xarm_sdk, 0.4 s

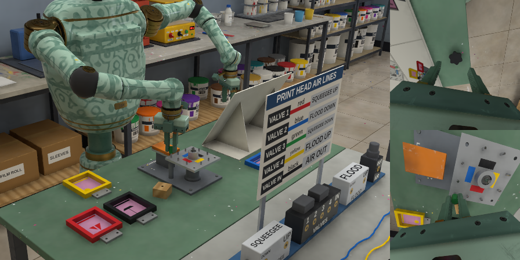R 428 -11 127, 0 1 -100, 89 46 0, 15. L 215 567 100, 1 0 -100, -92 38 -1, 64. Base. Camera 1481 -1060 830, -62 68 -39, 73 68 3
right.set_servo_cartesian([427.7, -11.3, 127.3, 179.9, -0.4, 117.1])
right.set_gripper_position(112)
left.set_servo_cartesian([214.5, 566.9, 100.3, -179.7, 0.1, -112.6])
left.set_gripper_position(495)
base.move(0.0, 0.0, 0.0)

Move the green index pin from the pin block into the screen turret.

right.set_servo_cartesian([427.9, -11.9, 121.1, 179.9, -0.4, 117.1])
right.set_gripper_position(70)
base.move(0.1, -0.1, 0.0)
